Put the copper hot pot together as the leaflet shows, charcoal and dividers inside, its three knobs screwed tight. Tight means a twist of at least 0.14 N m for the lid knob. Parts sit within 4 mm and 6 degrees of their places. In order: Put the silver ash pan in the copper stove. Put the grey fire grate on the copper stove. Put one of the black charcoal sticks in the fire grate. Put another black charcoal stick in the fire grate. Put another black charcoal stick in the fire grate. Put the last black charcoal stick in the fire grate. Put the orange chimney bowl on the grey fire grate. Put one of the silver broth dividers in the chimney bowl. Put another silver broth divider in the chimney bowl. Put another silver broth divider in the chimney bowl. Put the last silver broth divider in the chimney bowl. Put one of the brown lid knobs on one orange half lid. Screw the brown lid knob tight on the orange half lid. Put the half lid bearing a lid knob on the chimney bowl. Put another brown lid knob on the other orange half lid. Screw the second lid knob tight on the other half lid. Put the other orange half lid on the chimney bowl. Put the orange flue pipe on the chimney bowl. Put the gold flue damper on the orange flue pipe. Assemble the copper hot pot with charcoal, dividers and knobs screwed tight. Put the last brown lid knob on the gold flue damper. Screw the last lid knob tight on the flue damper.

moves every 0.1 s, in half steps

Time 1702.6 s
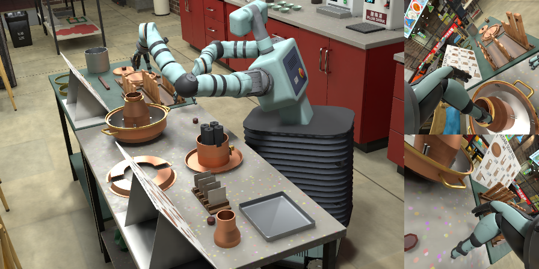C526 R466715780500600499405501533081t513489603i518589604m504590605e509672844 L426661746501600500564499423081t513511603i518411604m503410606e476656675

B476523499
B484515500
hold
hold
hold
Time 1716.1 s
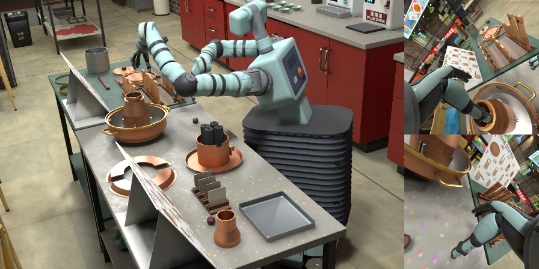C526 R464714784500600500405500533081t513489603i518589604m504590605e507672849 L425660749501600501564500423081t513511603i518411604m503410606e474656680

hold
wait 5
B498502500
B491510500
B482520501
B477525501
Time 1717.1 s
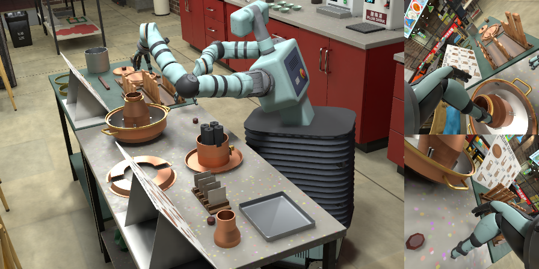C526 R467714777500600499405500532081t513489603i518589604m504590605e509672843 L427660742501600500564500423081t513511603i518411604m503410606e476656674

B479523501
B487514500
hold
hold
hold
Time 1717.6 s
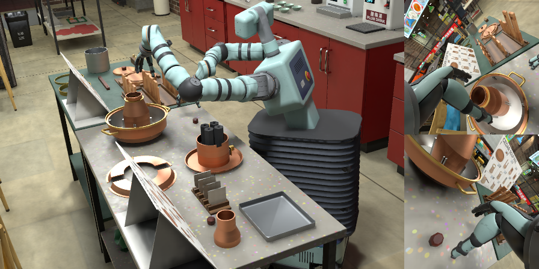C526 R469715771500600499405501533081t513489603i518589604m504590605e512673835 L429661737501600500564499423081t513511603i518411604m503410606e479656667

hold
hold
hold
hold
hold
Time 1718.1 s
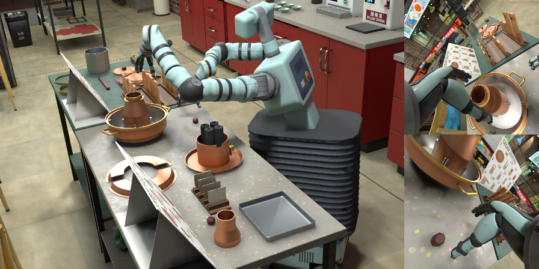C526 R469714770500600500405500532081t513489603i518589604m504590605e512672834 L430660735501600501564500423081t513511603i518411604m503410606e479656666

hold
hold
hold
hold
hold
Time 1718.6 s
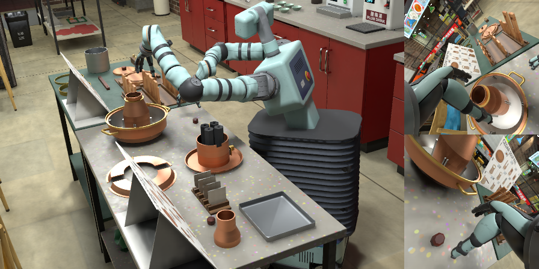C526 R469714770500600500405500532081t513489603i518589604m504590605e512672834 L430660735501600501564500423081t513511603i518411604m503410606e479656666

B505495500
B514484500
B522476500
B524475500
B518481500
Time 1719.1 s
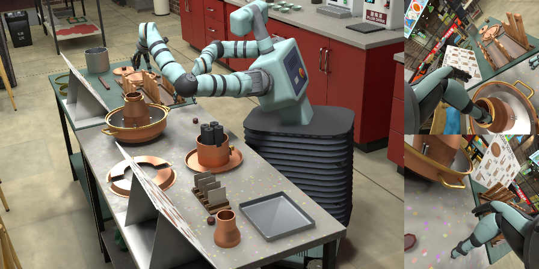C526 R464715784500600499405501532081t513489603i518589604m504590605e508673846 L424661750501600500564499423081t513511603i518411604m503410606e474656678

hold
hold
hold
hold
hold
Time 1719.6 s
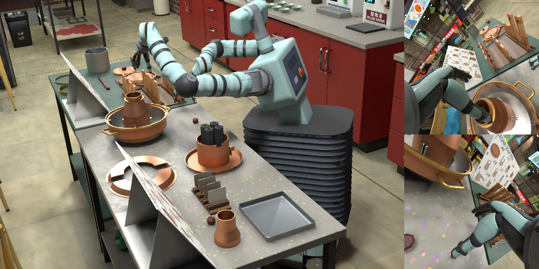C526 R464714783500600500405500532081t513489603i518589604m504590605e507672848 L425660748500600501564500424081t513511603i518411604m503410606e474656680

hold
hold
hold
hold
hold
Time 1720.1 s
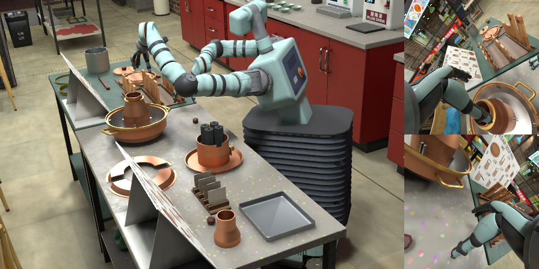C526 R464714783500600500405500532081t513489603i518589604m504590605e507672848 L425660748500600501564500423081t513511603i518411604m503410606e474656680

hold
hold
hold
hold
hold
hold
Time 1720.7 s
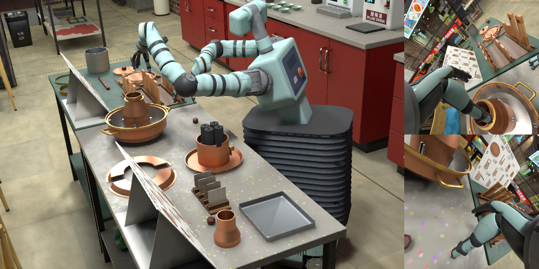C526 R464714784500600500405500532081t513489603i518589604m504590605e507672848 L425660749501600501564500423081t513511603i518411604m503410606e474656680

hold
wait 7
B497503500
B489512500
B481523500
B477527500
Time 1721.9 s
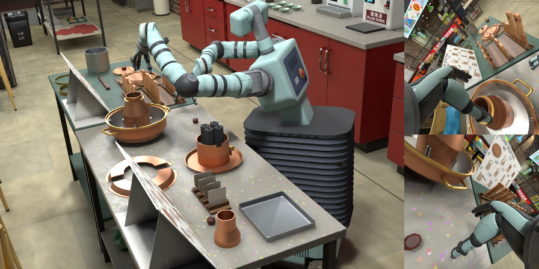C526 R466715778500600499405500532081t513489603i518589604m504590605e509672841 L427660744501600500564499423081t513511603i518411604m503410606e476656673

B480523500
B489512500
hold
hold
hold
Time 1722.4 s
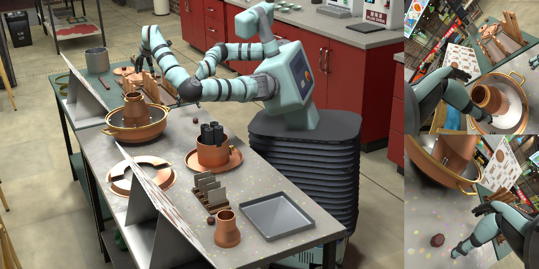C526 R468715771500600499405500533081t513489603i518589604m504590605e512673835 L429661736501600500564499423081t513511603i518411604m503410606e478656667

hold
hold
hold
hold
hold
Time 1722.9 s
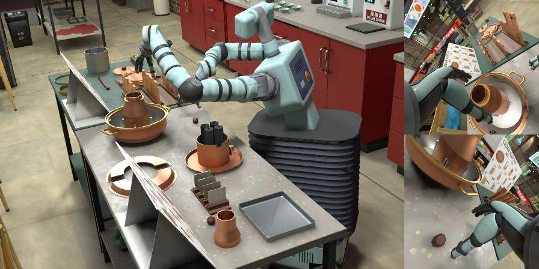C526 R469714769500600500405500532081t513489603i518589604m504590605e512672834 L430660734501600501564500423081t513511603i518411604m503410606e479656666

R503496501 L503496501
hold
B501499500
B506493500
B515482500
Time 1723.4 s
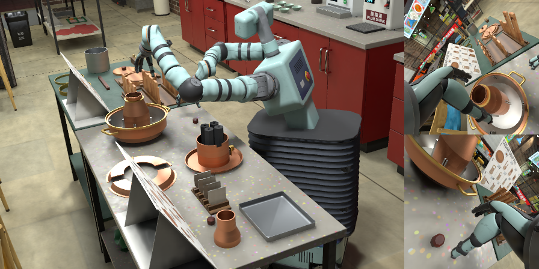C526 R469714769500600500405500532081t513489603i518589604m504590605e511672836 L430660734500600501564500423081t513511603i518411604m503410606e478656667

B522475499
B521476499
B514484499
hold
hold
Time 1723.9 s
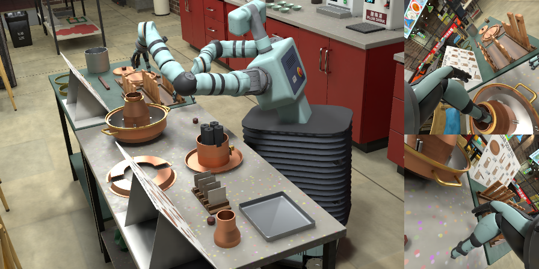C526 R464715785500600499405501533081t513489603i518589604m504590605e507672848 L425660750501600500564499423081t513511603i518411604m503410606e474656679

hold
hold
hold
hold
hold
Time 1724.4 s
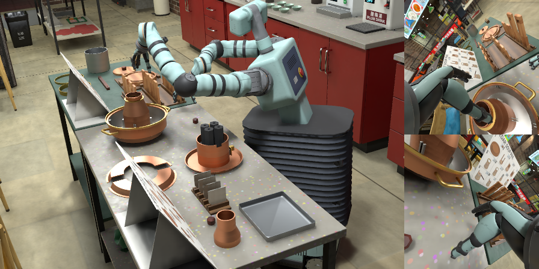C526 R464714784500600500406500533081t513489603i518589604m504590605e507672848 L425660749501600500564500423081t513511603i518411604m503410606e474656680

hold
hold
hold
hold
hold
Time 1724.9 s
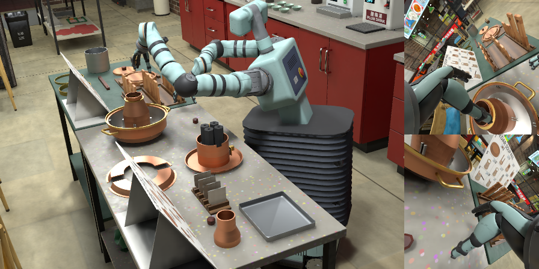C526 R464714783500600500405500533081t513489603i518589604m504590605e507672848 L425660748501600501564500423081t513511603i518411604m503410606e474656680

hold
hold
hold
hold
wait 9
B499501500
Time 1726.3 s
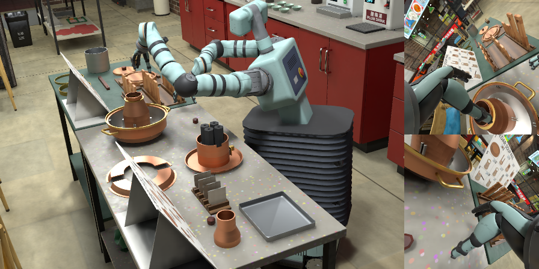C526 R464714783500600500405500533081t513489603i518589604m504590605e507672848 L425660748501600501564500423081t513511603i518411604m503410606e474656679

B493508500
B483518501
B476525501
B477524501
B484516501
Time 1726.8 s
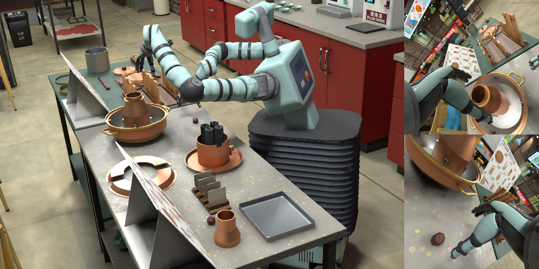C526 R470713768500600501405499532081t513489603i518589604m504590605e512672835 L431660732500600501564501424081t513511603i518411604m503410606e479656667

hold
hold
hold
hold
hold
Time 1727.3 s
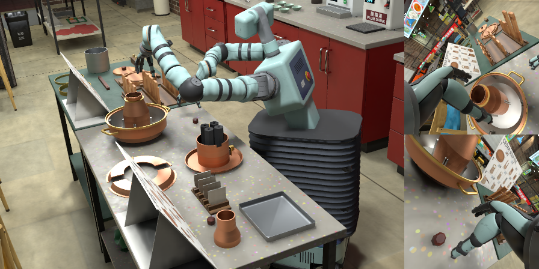C526 R470714769500600500405500532081t513489603i518589604m504590605e512672833 L430660734501600500564500424081t513511603i518411604m503410606e480656665

hold
hold
hold
hold
hold
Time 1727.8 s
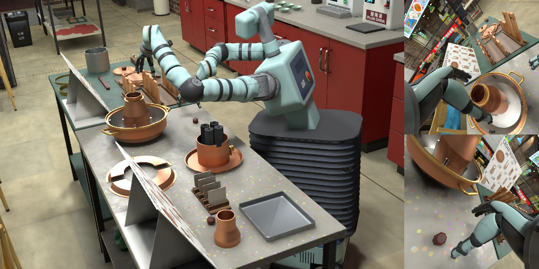C526 R470714769500600500405500532081t513489603i518589604m504590605e512672833 L430660734501600500564500423081t513511603i518411604m503410606e480656665

hold
R504496499 L504496499 B504496500
B512487500
B521478500
B526475499
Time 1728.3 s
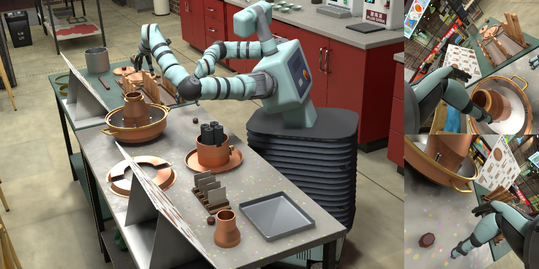C526 R468714775500600500405500532081t513489603i518589604m504590605e510672841 L428660739500600501564501424081t513511603i518411604m503410606e477656672

B522478499
B512487500
hold
hold
hold
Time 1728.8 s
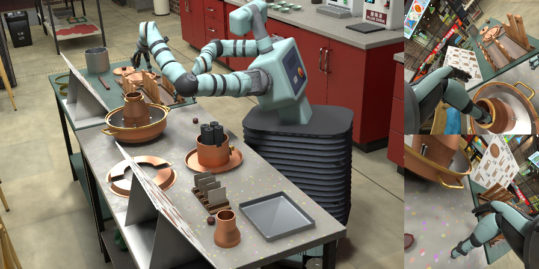C526 R465714782500600500405500532081t513489603i518589604m504590605e507672848 L426660747500600501564501423081t513511603i518411604m503410606e475656679

hold
hold
hold
hold
hold
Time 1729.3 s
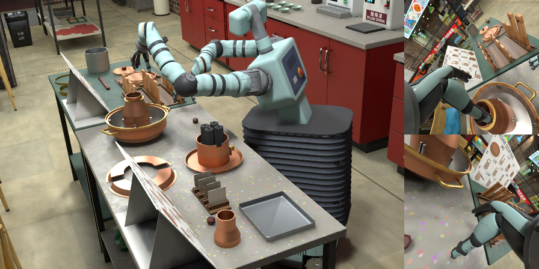C526 R464714783500600500405500532081t513489603i518589604m504590605e507672848 L425660748500600501564500423081t513511603i518411604m503410606e474656680

hold
hold
hold
hold
hold
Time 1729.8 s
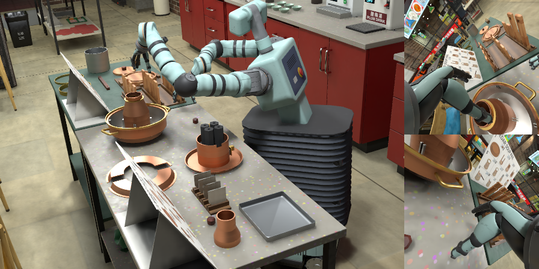C526 R464714784500600500405500532081t513489603i518589604m504590605e507672848 L425660749501600501564500423081t513511603i518411604m503410606e474656680

hold
hold
hold
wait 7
B494506500
B484516500
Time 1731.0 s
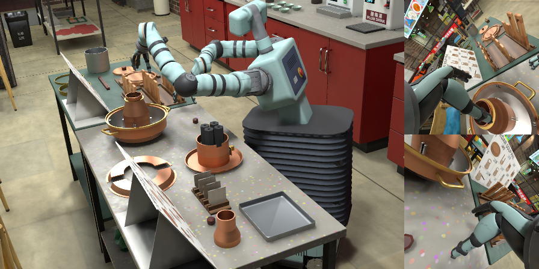C526 R465715782500600499405501532081t513489603i518589604m504590605e507672847 L425661748501600500564499423081t513511603i518411604m503410606e475656678

B476523499
B475524499
B482518500
hold
hold
